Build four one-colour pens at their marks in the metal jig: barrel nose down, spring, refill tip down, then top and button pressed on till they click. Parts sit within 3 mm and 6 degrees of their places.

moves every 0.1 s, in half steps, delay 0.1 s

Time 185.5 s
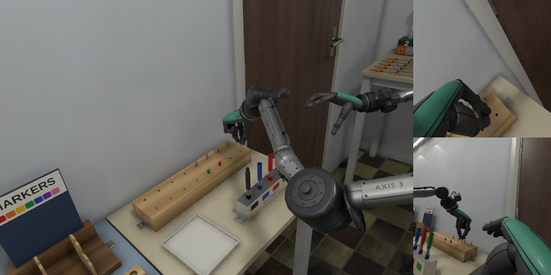C531 R582620463421552467438430537096t515488623i521606624m504606625r487607622l472604602e713589457 L517625453496600507549508413001t514463625i523449626m506445625r490460565l479461559e536597343

L512458411500510500500
L512462411498510499500
L514462412499508497500
L514464412499508497500
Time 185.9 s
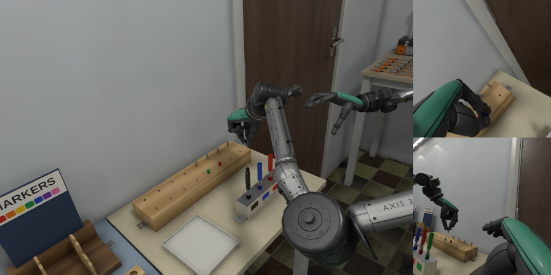C531 R581620463421552467438430537096t515488623i521606624m504606625r487607622l472604602e713589457 L520616434496600507544508410001t514463625i523449626m506445625r490460565l479461559e532596325

L512466411498510499500
L513474415498510499500
L512484424498508499500
L508504448
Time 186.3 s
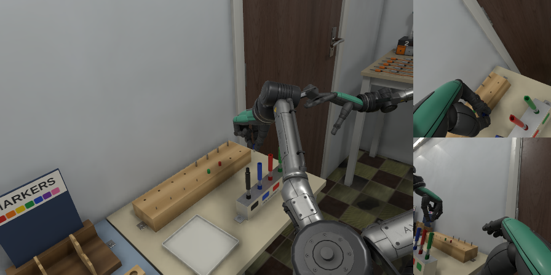C531 R581620463421552467438430537096t515488623i521606624m504606625r487607622l472604602e713589457 L523610416496600508538508408001t514463625i523449626m506445625r490460565l479461559e531591307

L503518473499502497500
L501516492
hold
L500500500
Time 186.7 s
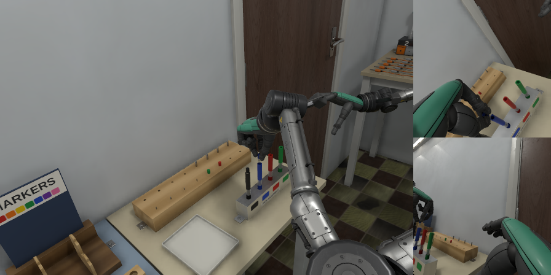C531 R581620463421552467438430537096t515488623i521606624m504606625r487607622l472604602e713589457 L524612411497600507537508407001t514463625i523449626m506445625r490460565l479461559e532591303

hold
hold
L500502500501500498500
L499504502499500496500
L498506499500500494500
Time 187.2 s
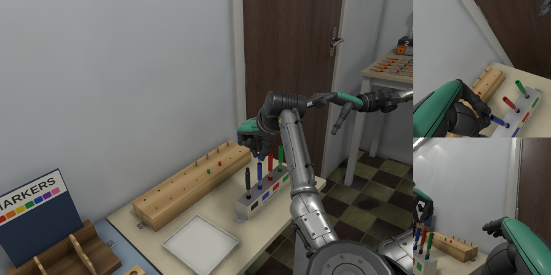C531 R581620463421552467438430537096t515488623i521606624m504606625r487607622l472604602e713589457 L524613411499600507537507407001t514463625i523449626m506445625r490460565l479461559e532591303

L498506499500500494500
L500508500
L502508501
L500510500
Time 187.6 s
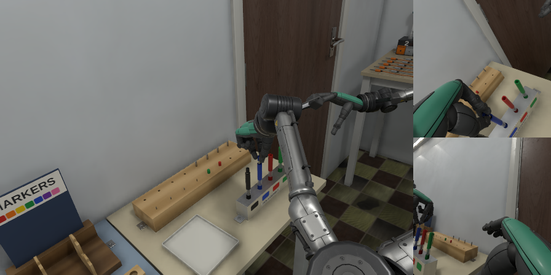C531 R581620463421552467438430537096t515488623i521606624m504606625r487607622l472604602e713589457 L524614411502600507537506407001t514463625i523449626m506445625r490460565l479461559e532591303

L500512500
hold
hold
hold
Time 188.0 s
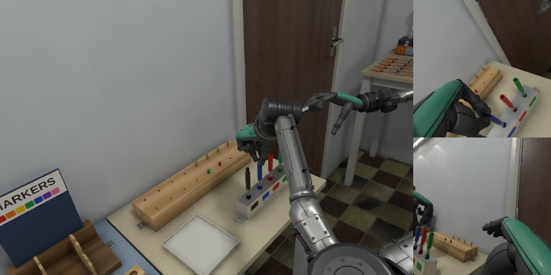C531 R581620463421552467438430537096t515488623i521606624m504606625r487607622l472604602e713589457 L524616411502600507537506407001t514463625i523449626m506445625r490460565l479461559e533592303

hold
L500500500t501497499
L500502500t500499500i500499500
Lt500501500m500499500
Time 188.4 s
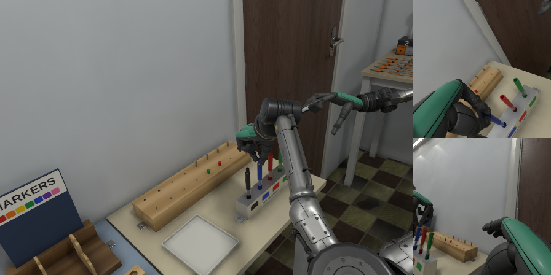C531 R581620463421552467438430537096t515488623i521606624m504606625r487607622l472604602e713589457 L524616411502600507537506407001t514463625i523449626m506445625r490460565l479461559e533592303

Lt500501500i500498501m500498500
L501498498t501502500i500496501m500497500
L501496498t501502500i500495501m500497500
Lt501505499i501489501m500494500
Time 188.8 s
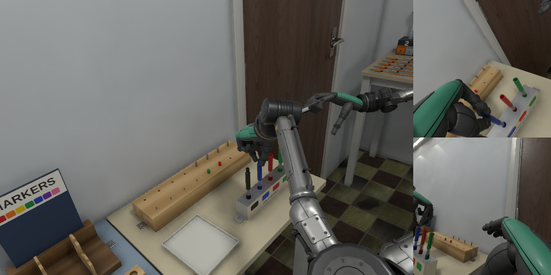C531 R581620463421552467438430537096t515488623i521606624m504606625r487607622l472604602e713589457 L524616411502600507537506407005t514466625i523449626m506443625r490460565l479461559e533592302

L500494500t500505499i501485501m500493500r500500501
L500476500t500503499i501487500m500496500l500500501
L499458504i500495499m500498500
L491462514500498500500i500500499
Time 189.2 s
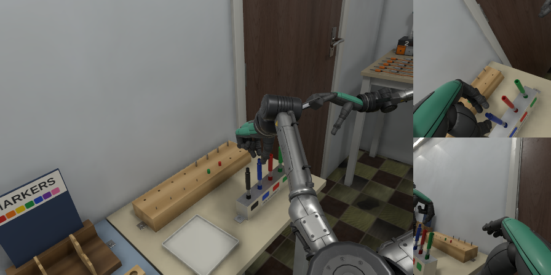C531 R581620463421552467438430537096t515488623i521606624m504606625r487607622l472604602e713589457 L523613411502600507537506407019t514470624i524435627m506437625r490460566l479461559e532591303

L477482530500492500500t500499500
L459514549499486502500
L447538566499482504500e500516566
L443552573499478504500
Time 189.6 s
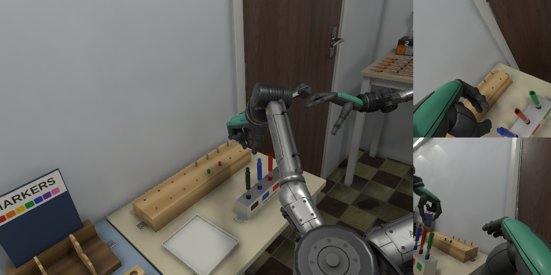C531 R582620463421552467438430537096t515488623i521606624m504606625r487607622l472604602e713589457 L517612418501600507543506410018t515470624i523436626m506437625r490460566l479461560e531592311

L443556573501478504500
L443562571501480504500
L444564569500480506500
L452566559501482504500
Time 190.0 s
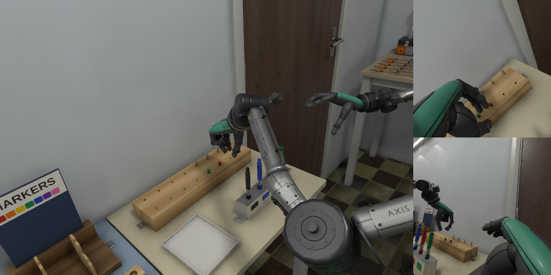C531 R581620463421552467438430537096t515488623i521606624m504606625r487607622l472604602e713589457 L503626436497600505558506419018t515469624i523436626m506436625r490460566l479461560e533597331

L463566546501486504500
L478556526
L493542508501496503500
L500522500
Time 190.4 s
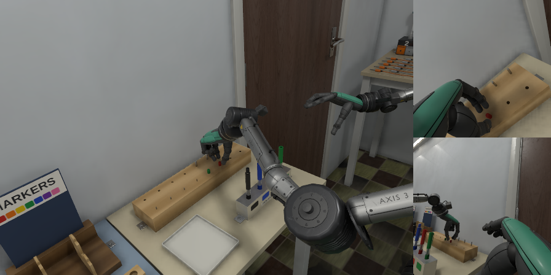C531 R581620463421552467438430537096t515488623i521606624m504606625r487607622l472604602e713589457 L497637442496600505563506423018t515469624i523436626m506436625r490460566l479461560e536599339

L501506498
hold
hold
Lt500498500i500504499m500502500
Lt500496500i500506499m500504500
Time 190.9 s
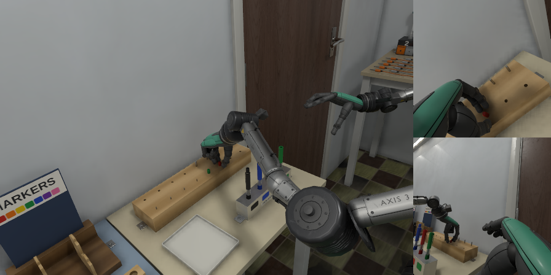C531 R582620463421552467438430537096t515488623i521606624m504606625r487607622l472604602e713589457 L498638442495600505563507423018t515469624i523436626m506436625r490460566l479461560e537600338

Li500505500m500504500
Lt500496500i500504500m500505500
L500500500t500497500i500504500m500505500
Lt500496500i500505500m500505500
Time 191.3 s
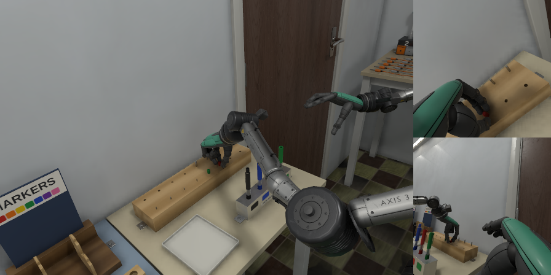C531 R581620463421552467438430537096t515488623i521606624m504606625r487607622l472604602e713589457 L498638442495600505563507423009t515465624i523442625m506441625r490460566l479461560e537600338

Lt500496500i500504500m500505500
Lt501500500i500505500m500505500
Lt500499500i500500499m500500499
L500496500r500500499l500500499
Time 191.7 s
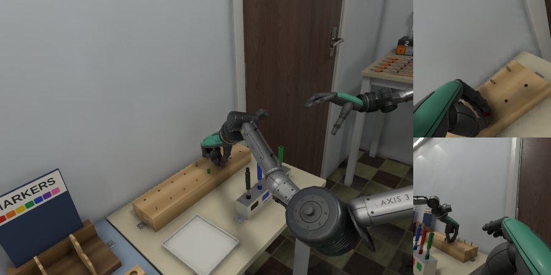C531 R581620463421552467438430537096t515488623i521606624m504606625r487607622l472604602e713589457 L497638442495600505563507423002t515464625i524447626m507446626r490460566l479461560e537600338

L500492500
L500486500
L500484500t500499499
L500480500
